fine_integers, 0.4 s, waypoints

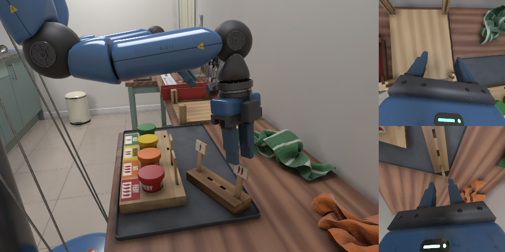R 540 -318 138, 7 -16 -98, 91 42 0, 32. L 568 254 160, 60 -16 -79, -26 -97 0, 67. Base. Camera 345 -754 400, 19 90 -39, 98 -21 -1
53990,-31782,13785,16065,25221,-1453,3195,56811,25443,16044,28649,-3736,9891,6749,0,0,0

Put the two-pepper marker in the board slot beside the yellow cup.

53991,-31785,10614,16073,25221,-1453,2195,56806,25435,16050,28649,-3737,9892,6749,13,-2,0
